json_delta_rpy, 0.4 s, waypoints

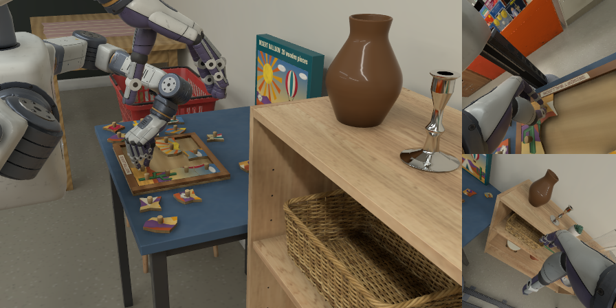R 278 -332 419, 0 0 -100, 100 0 0, 96, tips 15 -12 123, 21 106 124, 4 106 125, -13 107 122, -28 104 102. L 336 249 40, 0 0 -100, 98 19 0, 2, tips 15 -34 124, 16 -56 126, 7 -45 62, -10 -42 56, -22 -42 50. Camera 108 -967 624, 34 84 -42, 93 -37 0

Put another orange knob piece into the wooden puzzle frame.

{"right": {"position": {"x": 0.0, "y": 0.1, "z": 0.0}, "rotation": {"roll": 0.0, "pitch": 0.0, "yaw": -0.8}, "thumb": {"thumb_x": 0.0, "thumb_y": 0.1, "thumb_z": 0.0}, "index": {"index_x": 0.0, "index_y": -0.1, "index_z": 0.0}, "ring": {"ring_x": 0.0, "ring_y": -0.1, "ring_z": 0.0}}, "left": {"position": {"x": 0.0, "y": 0.0, "z": 1.6}, "rotation": {"roll": 0.0, "pitch": 0.0, "yaw": 0.2}, "grip": 0.12, "thumb": {"thumb_x": 0.0, "thumb_y": 7.3, "thumb_z": 0.2}, "index": {"index_x": -0.9, "index_y": -8.7, "index_z": 0.2}, "middle": {"middle_x": 0.0, "middle_y": 0.0, "middle_z": 1.0}, "ring": {"ring_x": -0.5, "ring_y": 0.5, "ring_z": 0.7}, "little": {"little_x": 0.8, "little_y": 1.2, "little_z": 1.2}}}
